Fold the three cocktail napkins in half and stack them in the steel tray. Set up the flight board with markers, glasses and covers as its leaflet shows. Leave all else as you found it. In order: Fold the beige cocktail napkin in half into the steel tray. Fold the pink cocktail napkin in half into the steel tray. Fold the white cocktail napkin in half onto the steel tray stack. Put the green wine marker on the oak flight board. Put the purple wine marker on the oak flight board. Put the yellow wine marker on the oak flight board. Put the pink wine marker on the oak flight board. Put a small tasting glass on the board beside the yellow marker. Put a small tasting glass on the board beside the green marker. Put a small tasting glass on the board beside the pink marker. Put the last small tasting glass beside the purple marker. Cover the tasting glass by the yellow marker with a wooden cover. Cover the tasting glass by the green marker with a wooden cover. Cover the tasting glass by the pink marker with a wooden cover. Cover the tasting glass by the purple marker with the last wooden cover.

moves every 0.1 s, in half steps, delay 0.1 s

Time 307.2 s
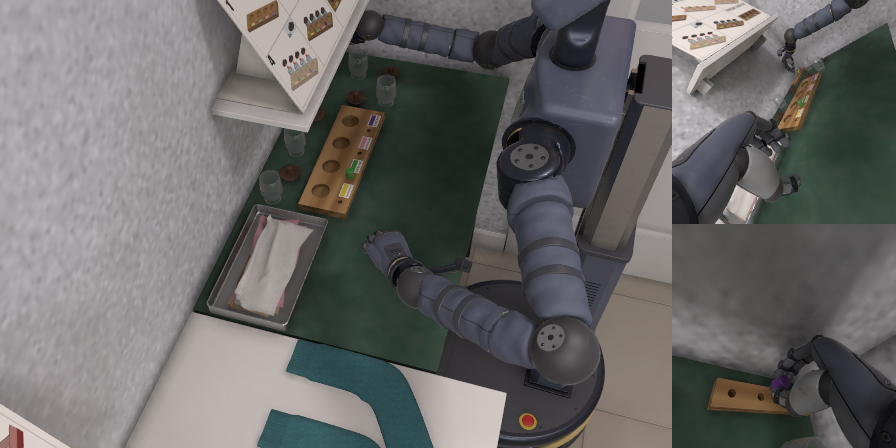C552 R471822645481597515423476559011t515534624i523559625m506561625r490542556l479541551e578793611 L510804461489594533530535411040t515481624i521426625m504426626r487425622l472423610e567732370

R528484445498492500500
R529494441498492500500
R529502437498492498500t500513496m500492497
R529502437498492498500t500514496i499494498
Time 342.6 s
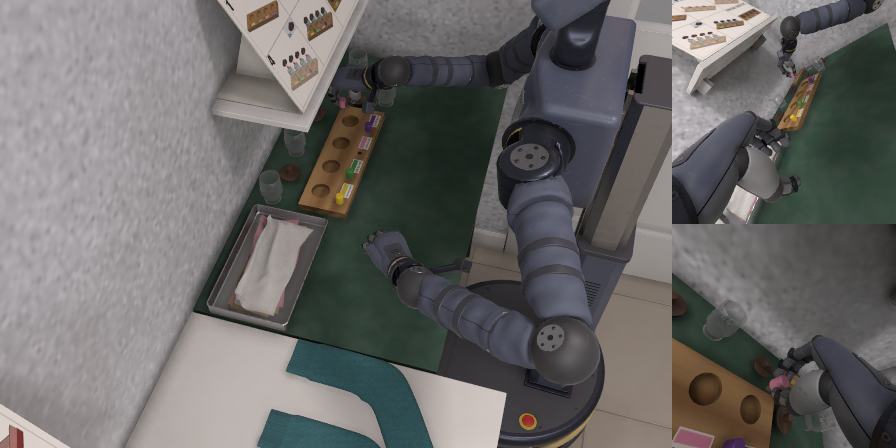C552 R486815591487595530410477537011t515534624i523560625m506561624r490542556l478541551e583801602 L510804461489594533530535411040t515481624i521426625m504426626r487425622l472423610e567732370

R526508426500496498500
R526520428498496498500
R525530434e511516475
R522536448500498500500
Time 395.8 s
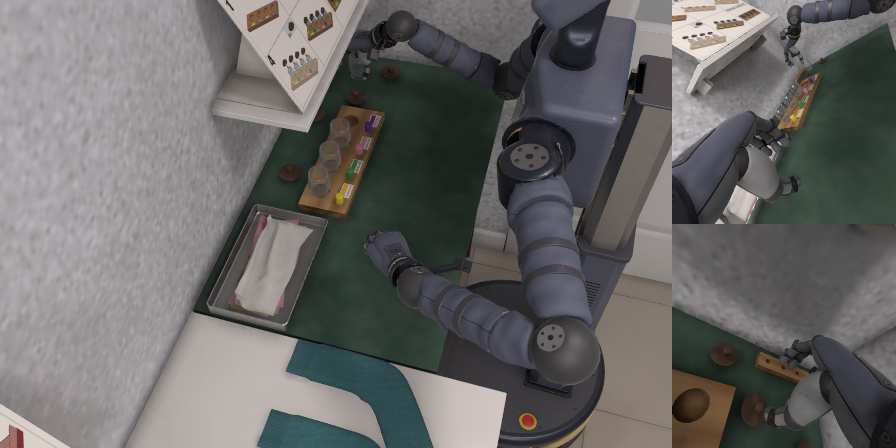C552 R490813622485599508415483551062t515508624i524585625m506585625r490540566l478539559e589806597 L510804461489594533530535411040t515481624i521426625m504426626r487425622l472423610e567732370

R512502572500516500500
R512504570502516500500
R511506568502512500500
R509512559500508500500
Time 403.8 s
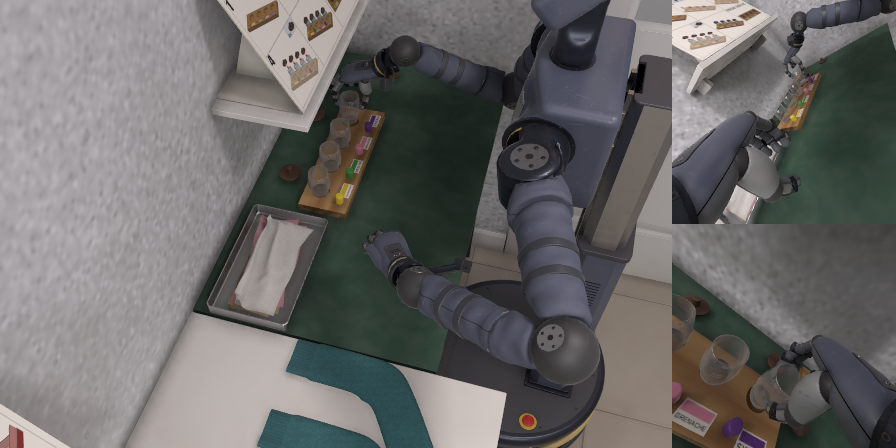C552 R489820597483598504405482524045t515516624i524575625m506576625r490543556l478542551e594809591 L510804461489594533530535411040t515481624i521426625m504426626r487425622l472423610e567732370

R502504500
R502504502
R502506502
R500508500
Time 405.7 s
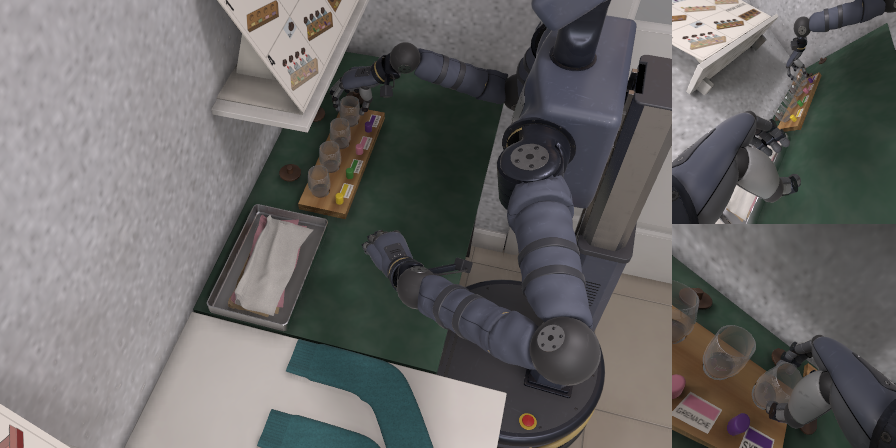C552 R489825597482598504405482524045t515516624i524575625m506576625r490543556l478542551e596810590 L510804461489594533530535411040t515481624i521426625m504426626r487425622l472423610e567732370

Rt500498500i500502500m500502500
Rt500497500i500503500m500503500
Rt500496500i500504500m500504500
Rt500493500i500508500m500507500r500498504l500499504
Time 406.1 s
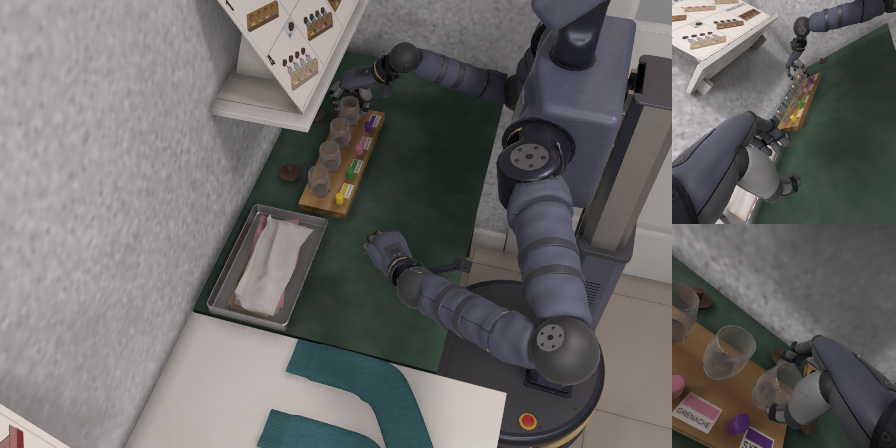C552 R489825597483598504405482524050t515513624i524578625m506579626r490543556l478542551e595810590 L510804461489594533530535411040t515481624i521426625m504426626r487425622l472423610e567732370

Rt500495500r500499504l500499503
Ri499505500r500498507l501498506
Rl500499503
R500498500r500500504
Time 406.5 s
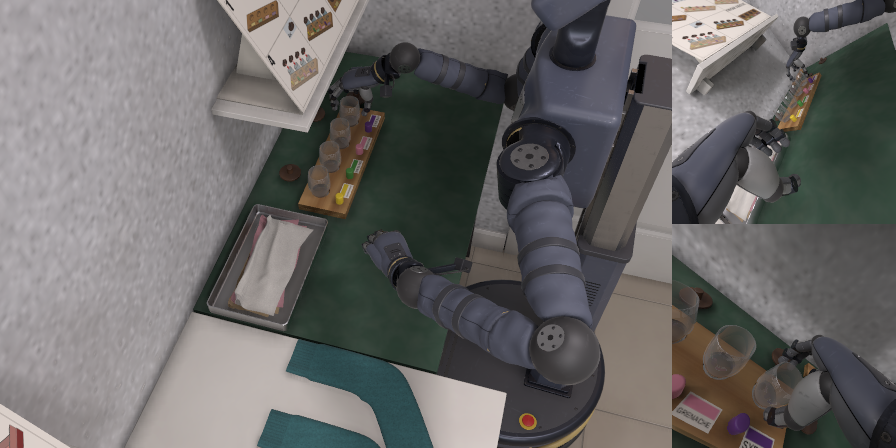C552 R489825597483598504405482524062t515508625i524585626m506585626r490541560l478540554e596810590 L510804461489594533530535411040t515481624i521426625m504426626r487425622l472423610e567732370

R500492500r500500502l500500502
R500484500r500500502
R500474500
R500468500r500500502l500500502
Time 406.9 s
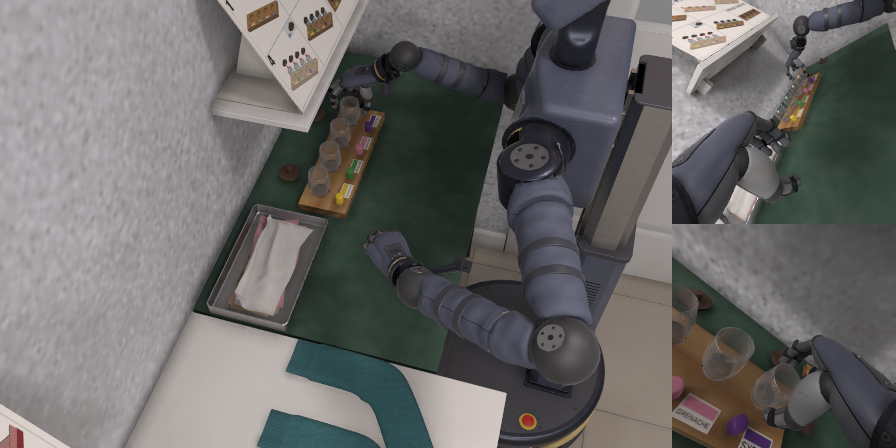C552 R489823597483598504405482524063t515507625i524586625m506586626r490541564l478540557e595810590 L510804461489594533530535411040t515481624i521426625m504426626r487425622l472423610e567732370

R500464500
R500464500
R500472500
R500480500
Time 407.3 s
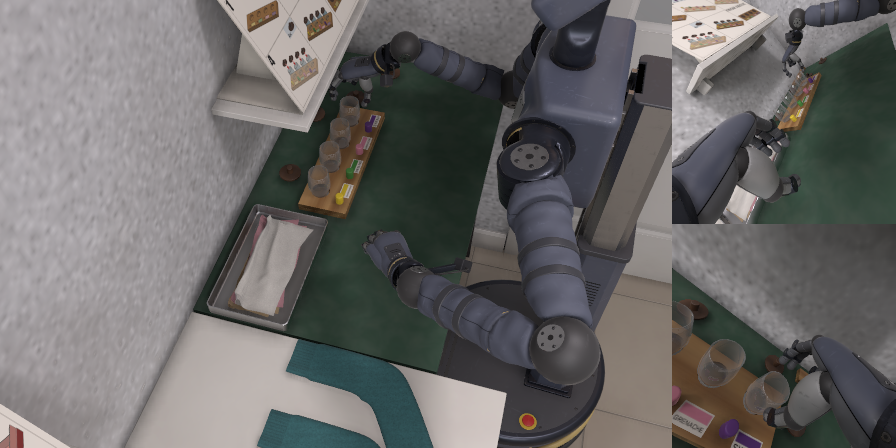C552 R489816597483598504405482524063t515507625i524586625m506586626r490541566l478540559e592809592 L510804461489594533530535411040t515481624i521426625m504426626r487425622l472423610e567732370

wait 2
R502500500
hold
R500500500t500504500i500496500m500496500
R493500493t500512500i500488500m500488500
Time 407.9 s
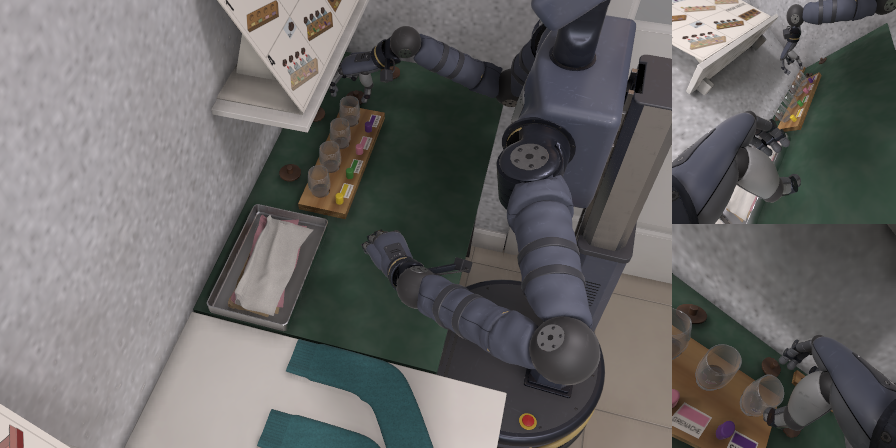C552 R489813597483598504405482524063t515507625i524586625m506586626r490541566l478540559e591808593 L510804461489594533530535411040t515481624i521426625m504426626r487425622l472423610e567732370

R486500484500498500500m500488500
R481500476500496500500t500511500i500488500m500488500
R474500467500496500500t500508500i500494500m500494500
R464500458500494500500t500503500i500496500m500496500
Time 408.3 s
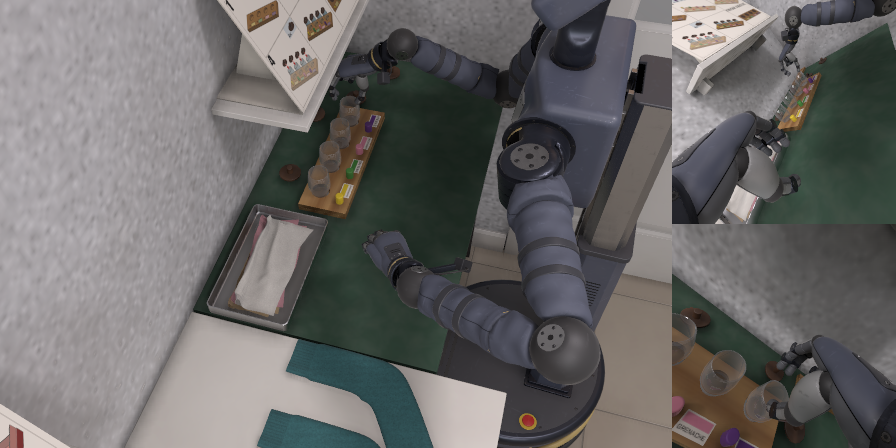C552 R486814594483598504404482523040t515519625i524574626m506573626r490541566l478540559e588808591 L510804461489594533530535411040t515481624i521426625m504426626r487425622l472423610e567732370

R459500449500494500500t500503500i500498500
R457500449502494502500t500502499i500497499m500497499r500499499l501500500
R458500447500492502500t501507498i500495499m500496498r500500498l501500498
R458498447500492500500t500501500i501500500m500500499r500499500l501499500e461490490
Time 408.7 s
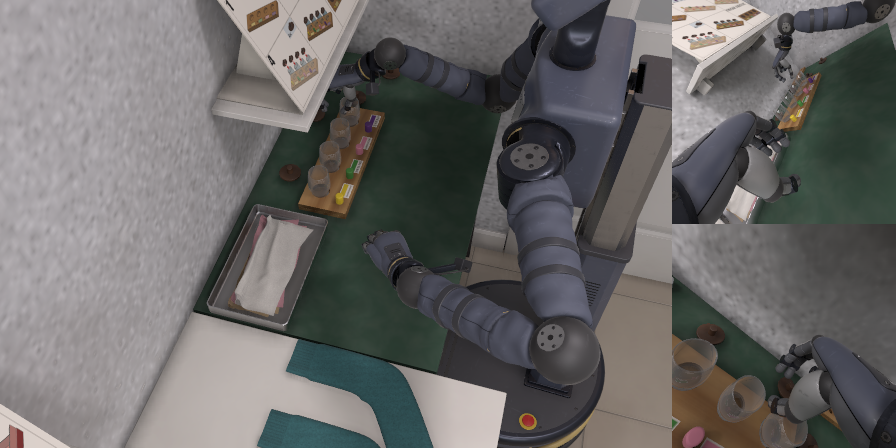C552 R478814584482598504403482519031t515523624i524569625m506569626r490541566l478540559e580808587 L510804461489594533530535411040t515481624i521426625m504426626r487425622l472423610e567732370

R458498447500492500500i500502501m500502501e459482505
R457500449500494502500r500500501e461480508
R457502449500494502500e460476512
R458502447500492500500e456470517
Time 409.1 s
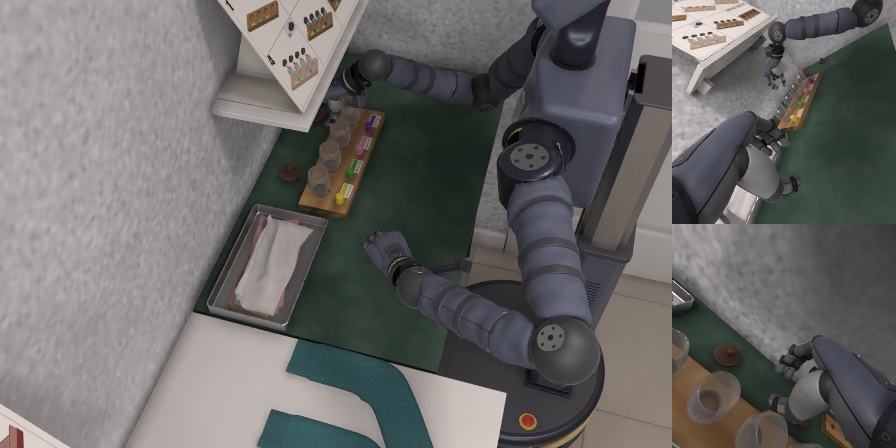C552 R469814573482598503403482514030t515524624i524569626m506569626r490540566l479539559e572805586 L510804461489594533530535411040t515481624i521426625m504426626r487425622l472423610e567732370

R455504451500492500500e454470511
R455510455498492498500e453470505
R453518456498492498500e453466507
R456530465498492496500e455466505
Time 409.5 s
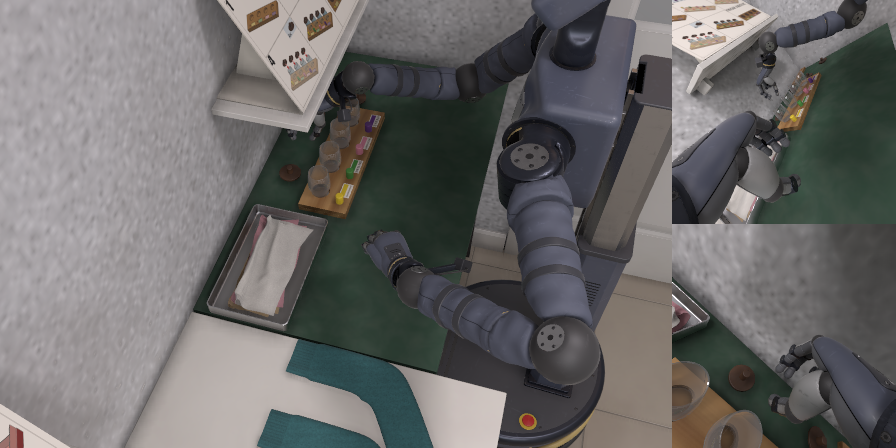C552 R459815562483598502402483508030t515524624i524569626m506570626r490540566l479539559e562798588 L510804461489594533530535411040t515481624i521426625m504426626r487425622l472423610e567732370

R461540471499494494500e465476490
R476544483499496494500
R489542491499498494500
R496534498501500494500
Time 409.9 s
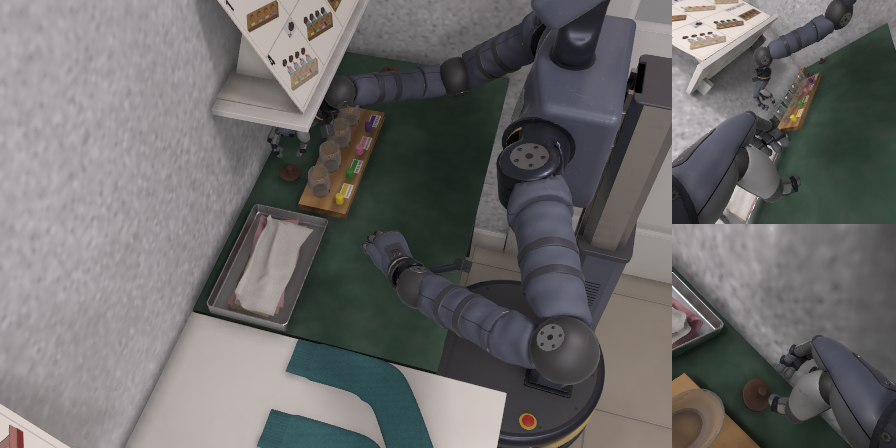C552 R451823556487599501401487504030t515524624i524569626m506570626r490540566l479539559e554793587 L510804461489594533530535411040t515481624i521426625m504426626r487425622l472423610e567731370

R498524500
R498512500
hold
hold
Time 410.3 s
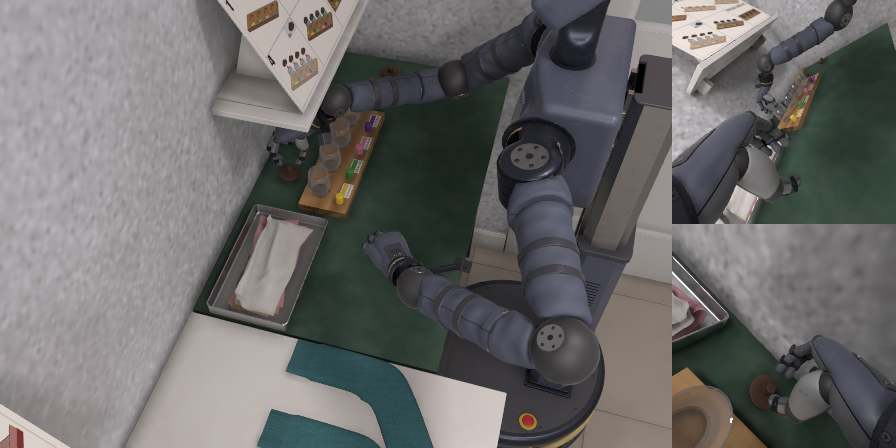C552 R451828555490599501401490504030t515524624i524569626m506570626r490540566l479539559e554794585 L510804461489594533530535411040t515481624i521426625m504426626r487425622l472423610e567732370

hold
R502502502
R500506502
R500512502498500500500
R500514500
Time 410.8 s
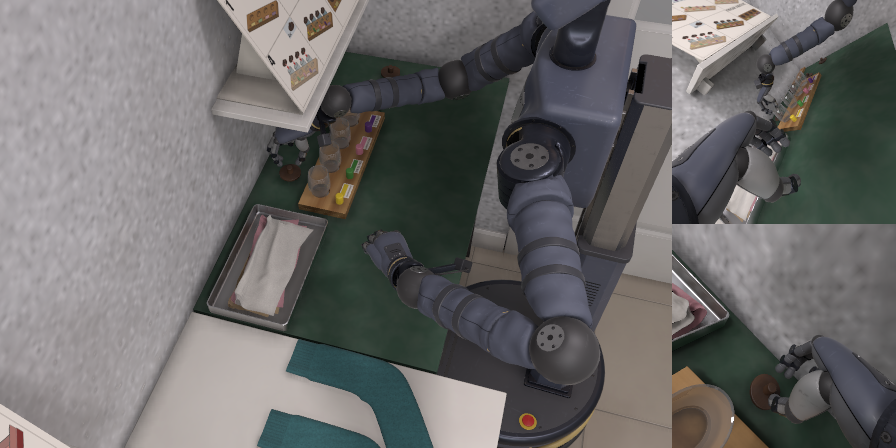C552 R451829555490599501401490504030t515524624i524569626m506570626r490540566l479539559e554794585 L510804461489594533530535411040t515481624i521426625m504426626r487425622l472423610e567732370

R502518500
R502520500
R500520500
R500516500
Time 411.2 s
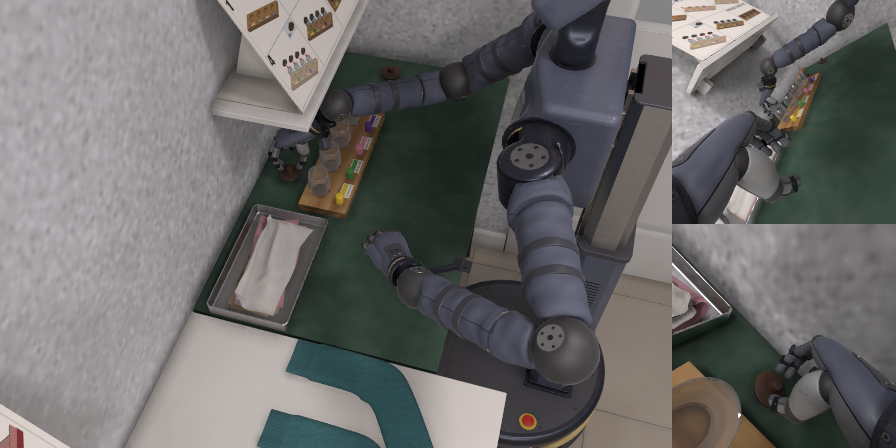C552 R451833555490599500401490504030t515524624i524569626m506570626r490540566l479539559e555795584 L510804461489594533530535411040t515481624i521426625m504426626r487425622l472423610e567732370

R500512500
R500510500
hold
hold
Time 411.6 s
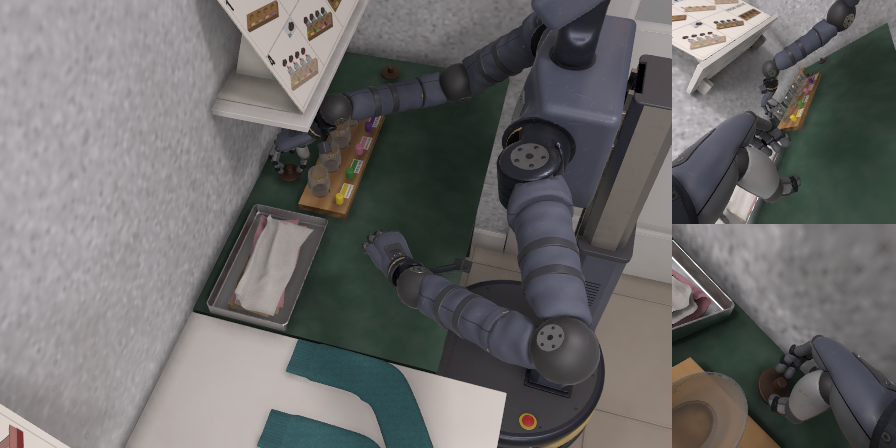C552 R451836555490599500401490504030t515524624i524569626m506570626r490540566l479539559e555795584 L510804461489594533530535411040t515481624i521426625m504426626r487425622l472423610e567732370

hold
Rt500503500i500497500m500497500
Rt500506500i500493500m500494500
hold
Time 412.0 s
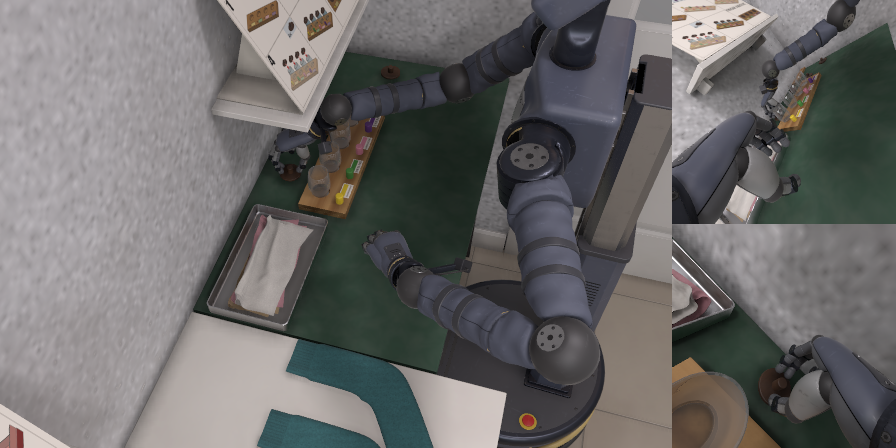C552 R451836555490599500401490504028t515525625i524568626m506568626r490540566l479539559e555795584 L510804461489594533530535411040t515481624i521426625m504426626r487425622l472423610e567732370

Rt500505500i500493500m500494500
Rt500504500i500493500m500494500
Rt500504500i500493500m500494500
Rt500505500i500493499m500494499
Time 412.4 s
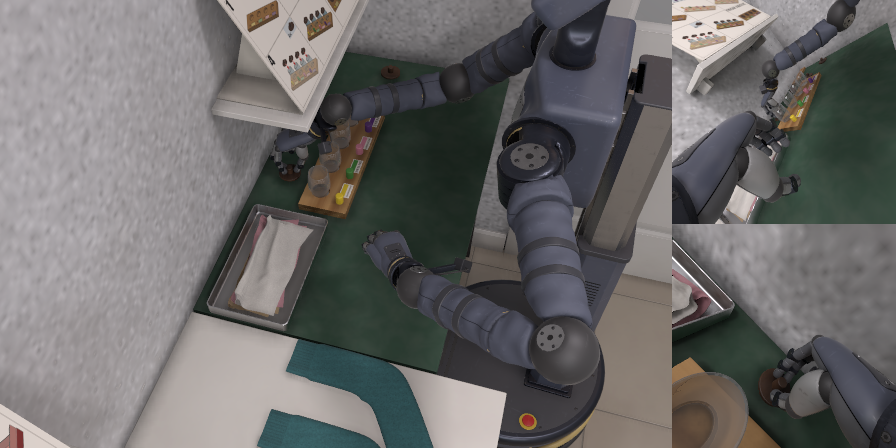C552 R451836555490599500401490504013t515531625i524559626m506561626r490540566l479539559e555795584 L510804461489594533530535411040t515481624i521426625m504426626r487425622l472423610e567732370

Rt500505500i500493499m500494499
Rt500503499i500497499m500498499
Rt501509497i499496498m500496498r500500498l500501499
Rt501515494i498494497m499494496r500500497l500500497
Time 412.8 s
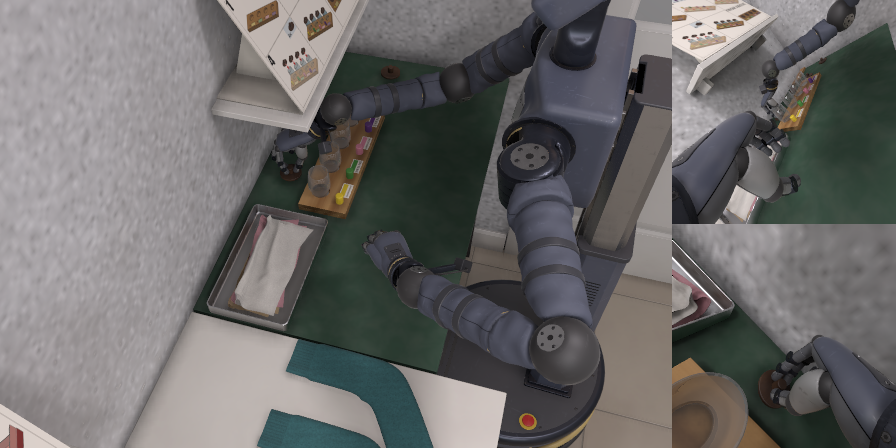C552 R451836555490599500401490504009t515532625i524555626m506558626r490540566l479539559e555795584 L510804461489594533530535411040t515481624i521426625m504426626r487425622l472423610e567732370

Rt502517494i498493497m499493496
Ri498492497m500492496r500500497l501500497
Rt501515495m500492497r500500497l501501497
hold
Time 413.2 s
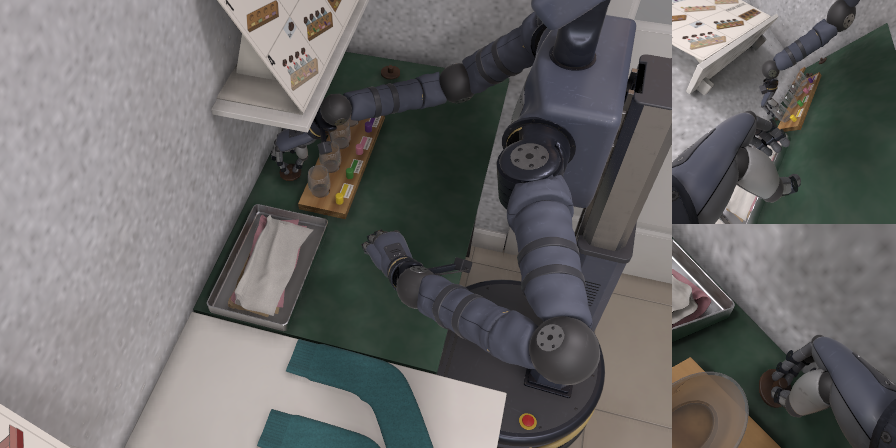C552 R451836555490599500401490504006t516535624i524555625m506558625r491540562l479539556e555795584 L510804461489594533530535411040t515481624i521426625m504426626r487425622l472423610e567732370

Rr500500497l500500498
Rl500500498
Rr499500497l500500498
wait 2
R500496500r500501499l500501499
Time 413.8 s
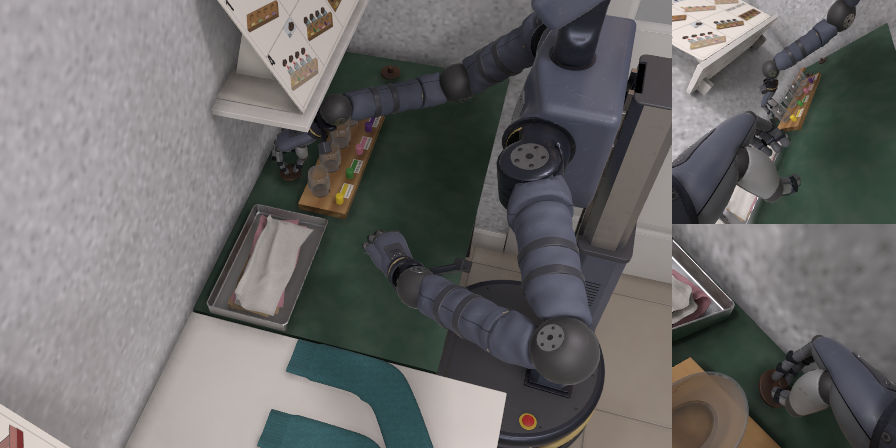C552 R451836555490599500401490504006t515535624i524555625m506558625r490540558l479540552e555795584 L510804461489594533530535411040t515481624i521426625m504426626r487425622l472423610e567732370

R500488500
R500480500
R502474500r500501499l500501499
R502466500
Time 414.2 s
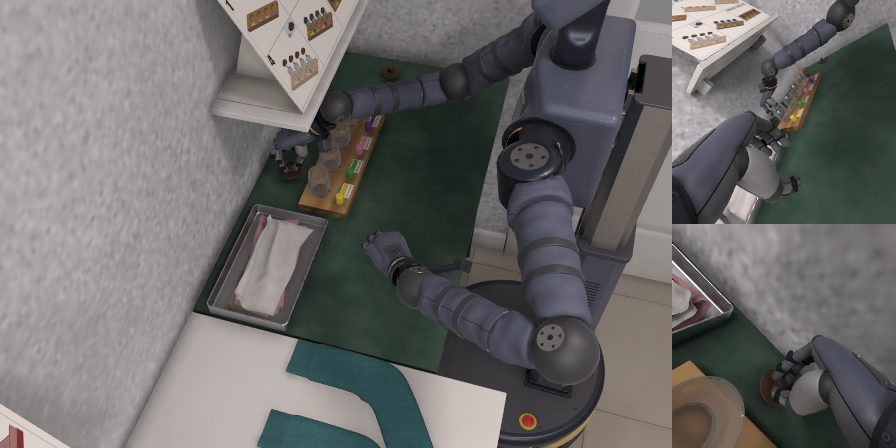C552 R451833555490599500401490504006t515535624i524555625m506558625r490541557l478541552e555795584 L510804461489594533530535411040t515481624i521426625m504426626r487425622l472423610e567732370

R500460500500500502500
R502456500501502506500r500502499
R504456500501502508500
R504456498501502508500
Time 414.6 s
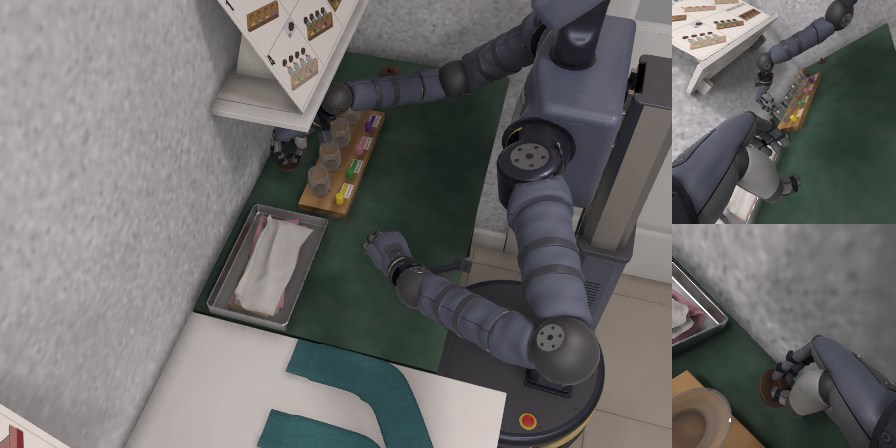C552 R451825555488599500401488504006t515535624i524555625m506558625r490542556l478541551e554794585 L510804461489594533530535411040t515481624i521426625m504426626r487425622l472423610e567732370

R504456496499502508500
R509458491499502506500
R518464486502502504500
R523472478
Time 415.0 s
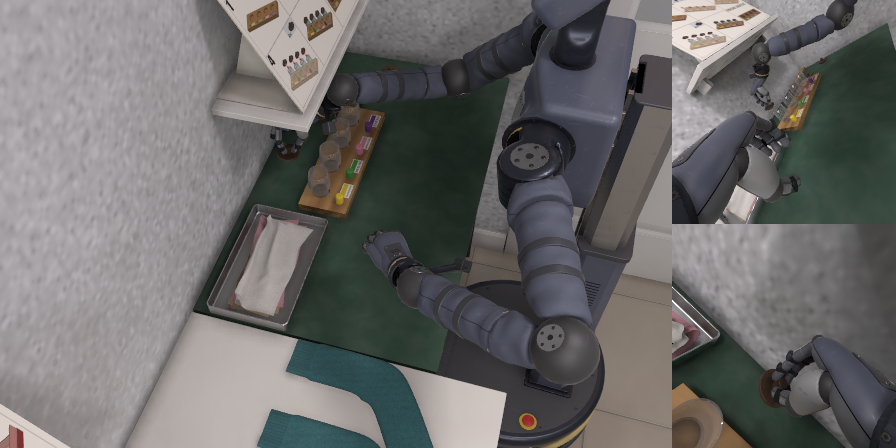C552 R452816554482598501402482506006t515535624i524555625m506558625r490543556l478541551e555794586 L510804461489594533530535411040t515481624i521426625m504426626r487425622l472423610e567732370

R527480473e504504500
R529484471
R529486471498502498500
R530488469
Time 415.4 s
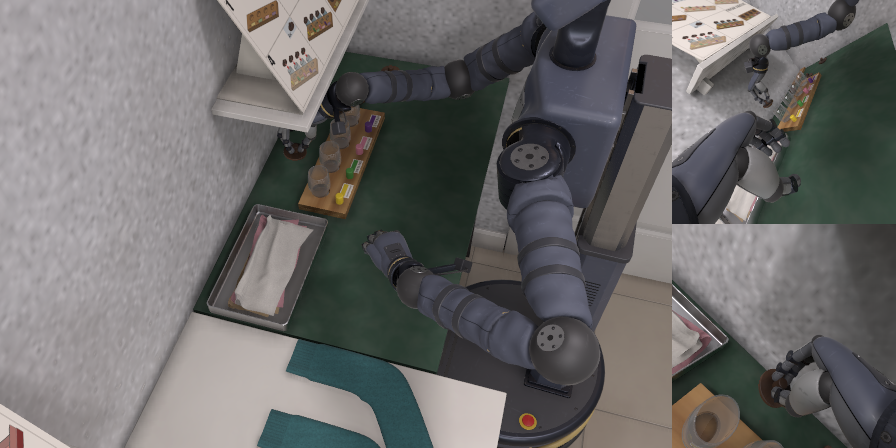C552 R457811549481598502402481506006t515535624i524555625m506558625r490543556l478541551e556795586 L510804461489594533530535411040t515481624i521426625m504426626r487425622l472423610e567732370

R530488469500500496500
R532494469501500494500
R532502469499502494500
R527508473499502492500
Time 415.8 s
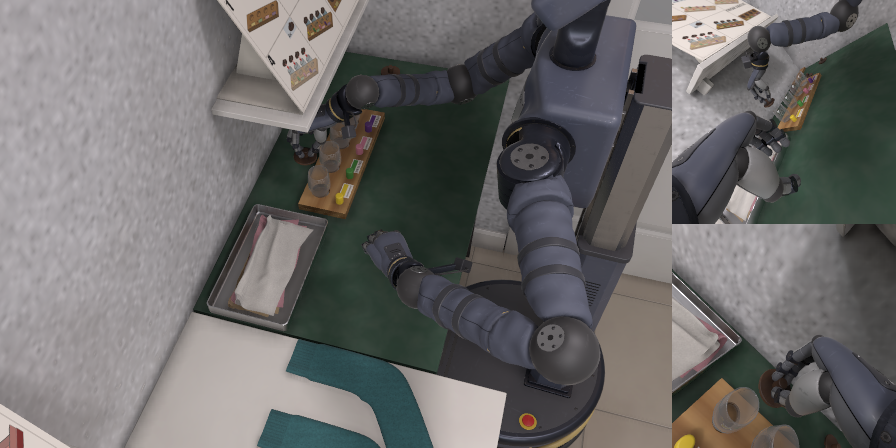C552 R464809543483599501402483507006t515535624i524555625m506558625r490543556l478541551e557797584 L510804461489594533530535411040t515481624i521426625m504426626r487425622l472423610e567732370

R523508478499502492500
R518508484499502494500
R513506489501502494500
R507504495
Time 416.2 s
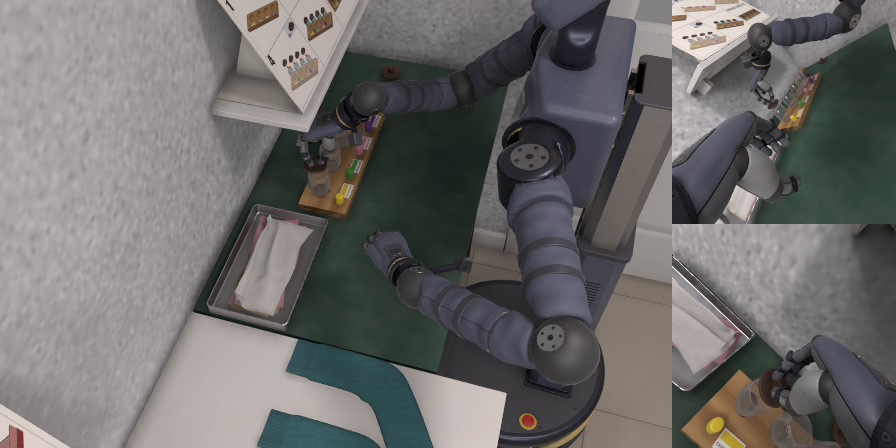C552 R469811538488599501401488509006t515535624i524555625m506558625r490543556l478541551e558798581 L510804461489594533530535411040t515481624i521426625m504426626r487425622l472423610e567732370

hold
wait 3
R500500500
R500502500498500500500
hold
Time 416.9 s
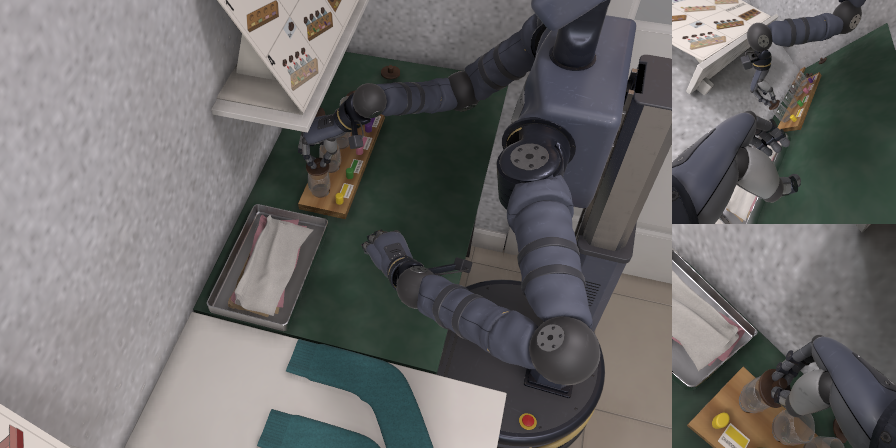C552 R470811537490599501401490509006t515535624i524555625m506558625r490543556l478541551e557799580 L510804461489594533530535411040t515481624i521426625m504426626r487425622l472423610e567732370

R500502500498500498500
R500502498
R500504498498500498500
hold
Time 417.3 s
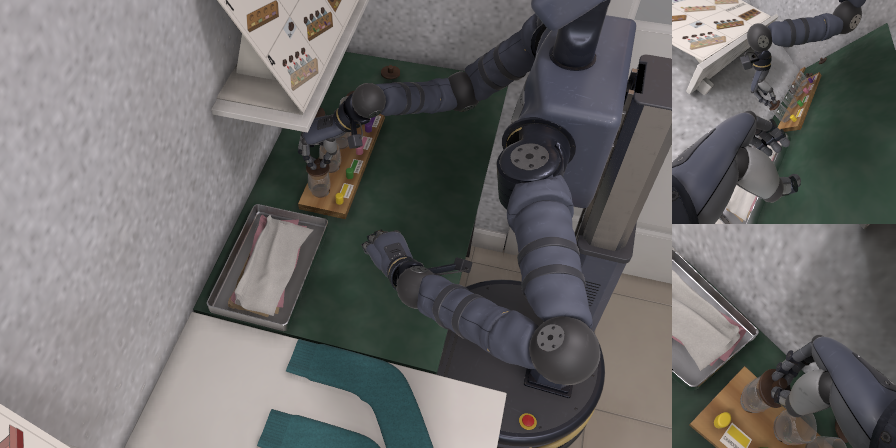C552 R470812537491600500401491509006t515535624i524555625m506558625r490543556l478541551e557799580 L510804461489594533530535411040t515481624i521426625m504426626r487425622l472423610e567732370

R500504500498500498500
R500506500
R500506500
R500506498
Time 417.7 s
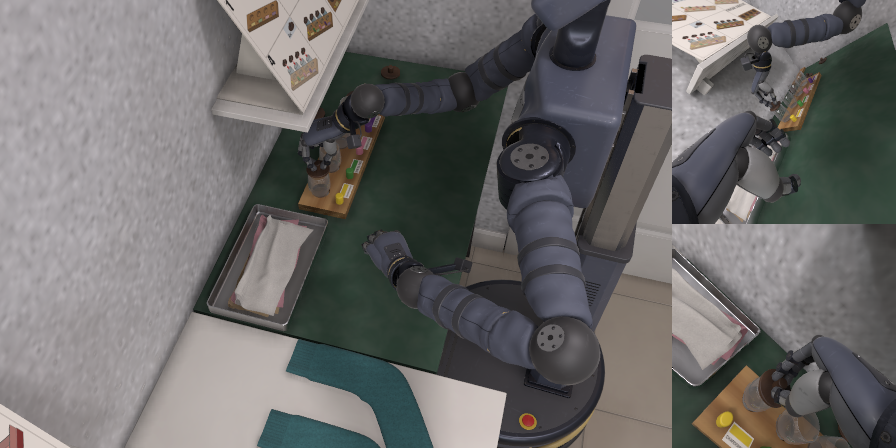C552 R470813537493600499401493509006t515535624i524555625m506558625r490543556l478541551e558799579 L510804461489594533530535411040t515481624i521426625m504426626r487425622l472423610e567732370

R500508500
R500508500
R500506500
R500506500
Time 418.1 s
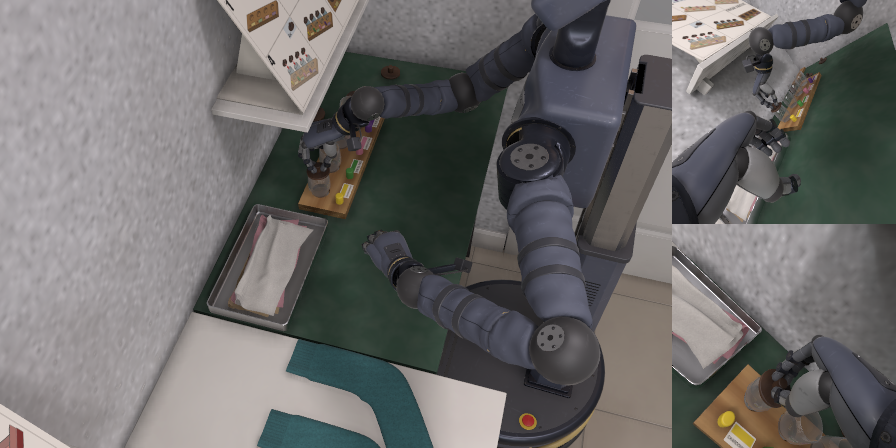C552 R470815536493600499401493509006t515535624i524555625m506558625r490543556l478541551e558799579 L510804461489594533530535411040t515481624i521426625m504426626r487425622l472423610e567732370

R500506500
hold
hold
R500502502
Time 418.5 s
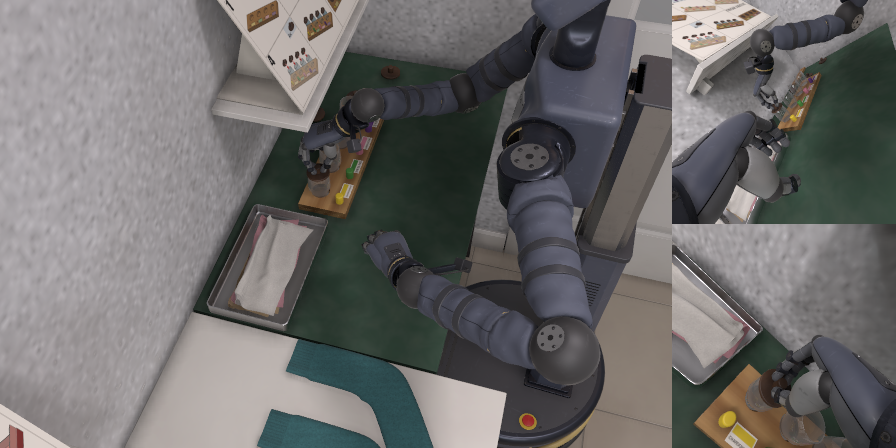C552 R470815536492600499401493509006t515534624i524555625m506557625r490543556l478541551e559800579 L510804461489594533530535411040t515481624i521426625m504426626r487425622l472423610e567732370

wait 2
Rt500515495m500492496
R500504500
hold
R502506500
hold
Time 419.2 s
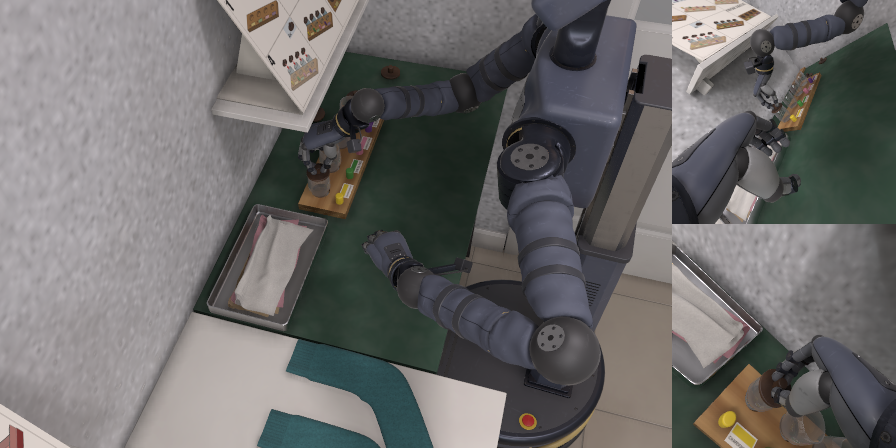C552 R470816536492600499401492509006t515534624i524555625m506557625r490543556l478541551e559800579 L510804461489594533530535411040t515481624i521426625m504426626r487425622l472423610e567732370

hold
hold
R500508502
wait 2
R500502500500500498500t500510497i499495499m500495498
R500500500t500502500i500499500m500499500
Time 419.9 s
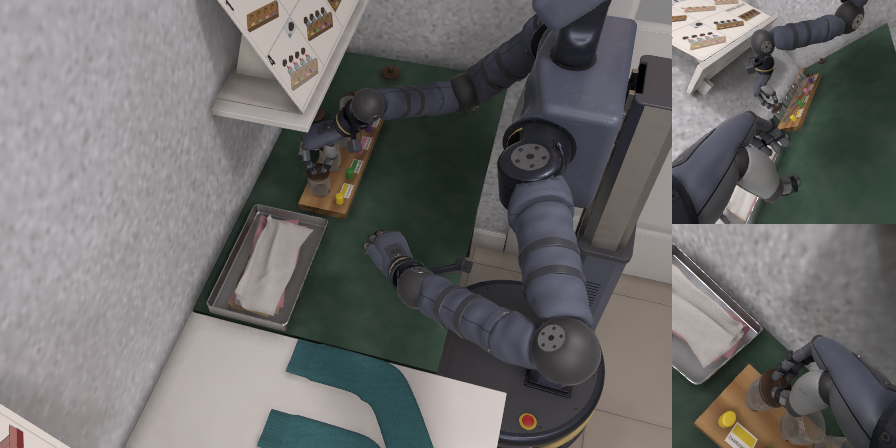C552 R470816536492600499401492509006t515534624i524555625m506557625r490543556l478541551e559800579 L510804461489594533530535411040t515481624i521426625m504426626r487425622l472423610e567732370

R500498500t500499500i500501500m500501500
Rt500498500i500503500m500502500
Rt500497500i500504500m500503500
R500500500t500495500i500507500m500506500r500500501l500500501
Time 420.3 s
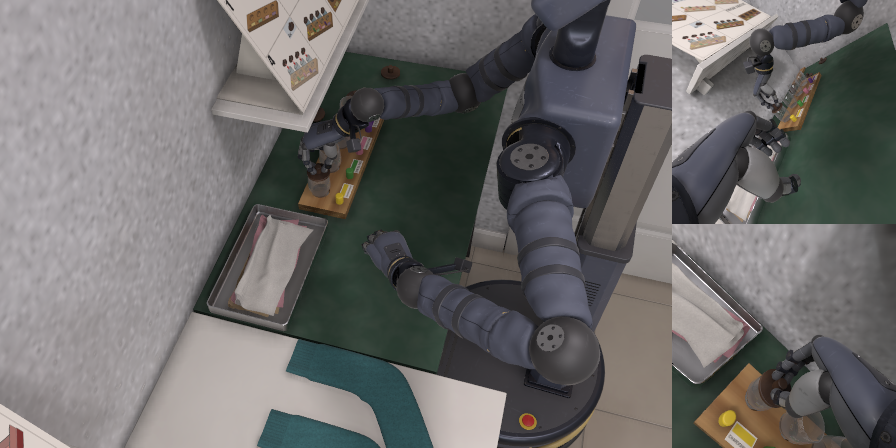C552 R470815536493600499401493509011t515532624i524557626m506560625r490543556l478541551e558799579 L510804461489594533530535411040t515481624i521426625m504426626r487425622l472423610e567732370

Rt500491500i500512500m500510500r500498504l500499503
Rt500494500i499510500m500508500r500499503l501497504
Rr500498506l501498505
Rt500498500r500499505l500499503
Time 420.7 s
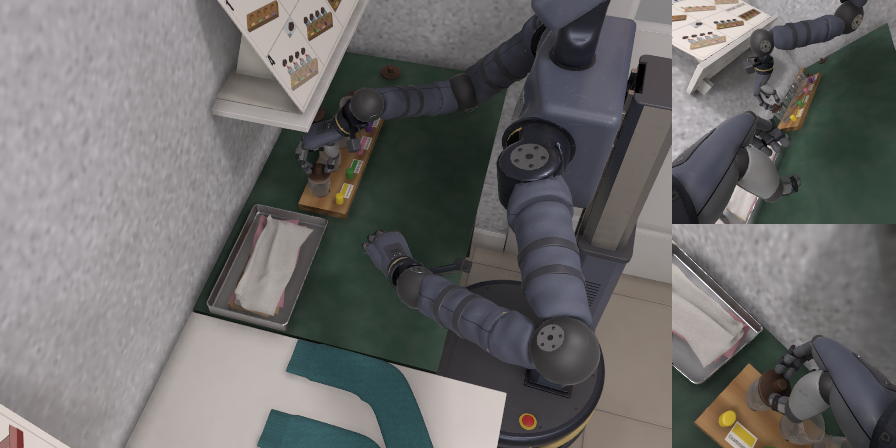C552 R470815536493600499401493509028t515525624i524568626m507569625r490542559l478539554e558799579 L510804461489594533530535411040t515481624i521426625m504426626r487425622l472423610e567732370

Rr500500504l500500502
R500498500r500500502l500500502
R500488500t500499500r500500502
R500476500t500501500
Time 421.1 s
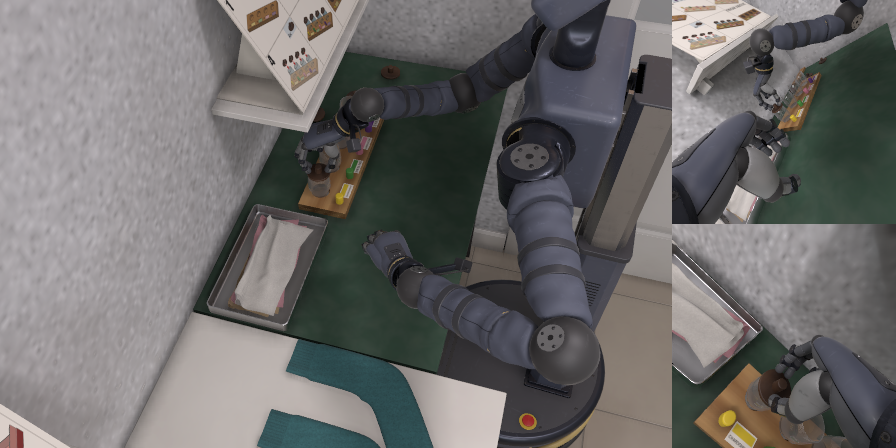C552 R470815536493600499401493509030t515524624i523569626m507569625r490541564l478539557e558799579 L510804461489594533530535411040t515481624i521426625m504426626r487425622l472423610e567732370

R500466502500500502500t500501500r500500502l501500502
R501464512e487480527
R500478538500502504500e496480550
R499494560502506504500e512490552
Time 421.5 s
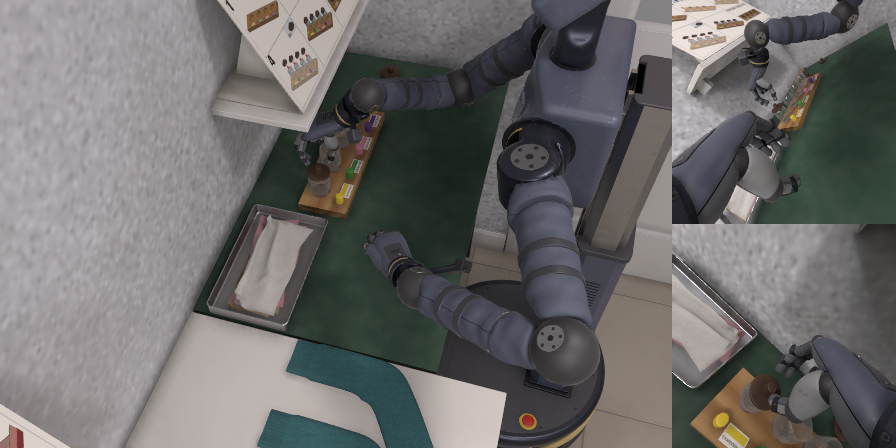C552 R470808538492600499401492509030t515525624i523569626m507569625r490541566l479539559e556797581 L510804460489594533530535411040t515481624i521426625m504426626r487425622l472423610e567732370

R500502568502506504500
R500504568502506504500e529508527
R500506568502506504500
R500506568502506504500
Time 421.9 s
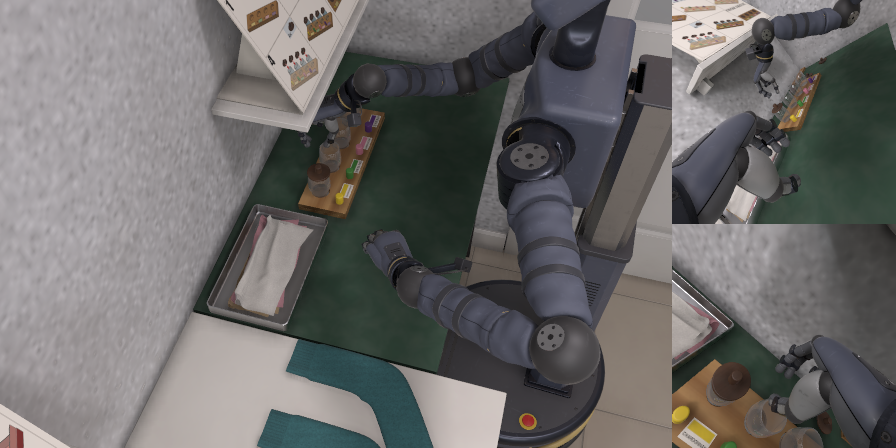C552 R470809553488599500402488514029t515525624i523569626m507569625r490541566l479539559e560796590 L510804461489594533530535411040t515481624i521426625m504426626r487425622l472423610e567732370

R498504568502506504500
R500506568502506504500
R500506568501506506500
R500504568501506506500
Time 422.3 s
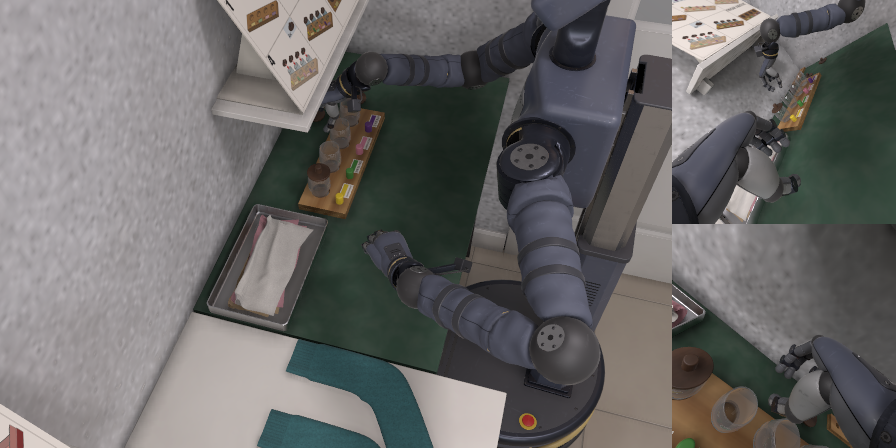C552 R470810567485599502403485518029t515525624i523569626m507569625r490541566l479539559e566797597 L510804461489594533530535411040t515481624i521426625m504426626r487425622l472423610e567732370

R500504568502506504500
R498506568502506504500
R498506568502504504500
R499508566502504502500
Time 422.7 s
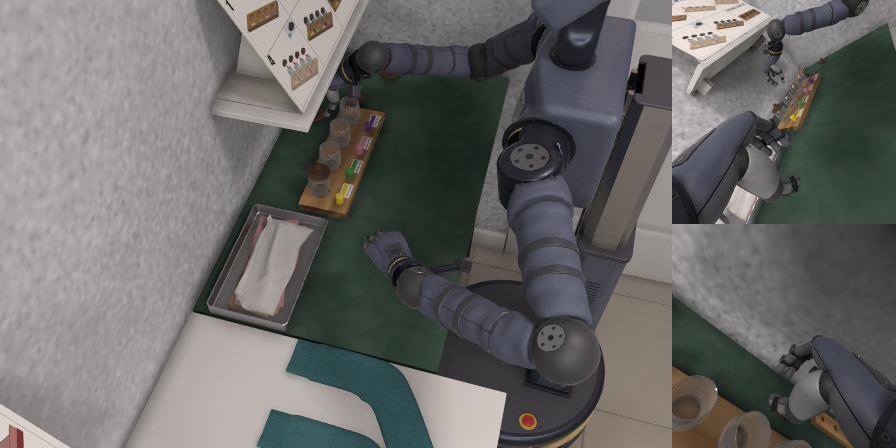C552 R469811582482598503404481522029t515525624i523569626m507569625r490541566l479539559e571796603 L510804461489594533530535411040t515481624i521426625m504426626r487425622l472423610e567732370

R495512566502506500500
R491520565500506500500
R487524563498506498500
R487528561498506496500
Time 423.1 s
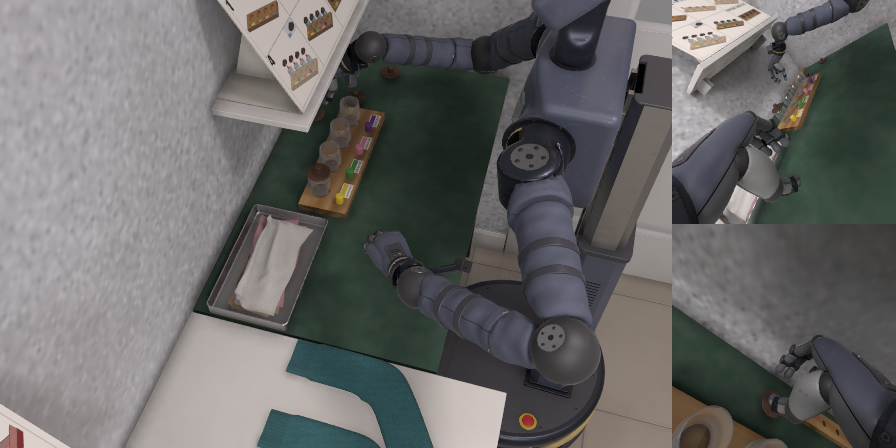C552 R468814596482598504405481525029t515525624i523569626m507569625r490541566l479539559e575794607 L510804461489594533530535411040t515481624i521426625m504426626r487425622l472423610e567732370

R488534555499506494500
R489540545499504494500
R491542527499502494500
R497542512499502494500
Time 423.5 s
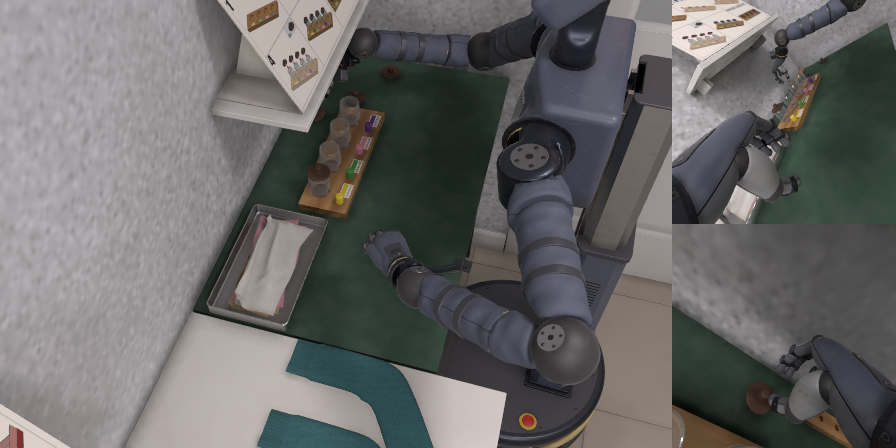C552 R465822607486599504405486529029t515525624i523569626m507569625r490541566l479539559e574792609 L510804461489594533530535411040t515481624i521426625m504426626r487425622l472423610e567732370

R500534504499500494500
R500524502
hold
hold
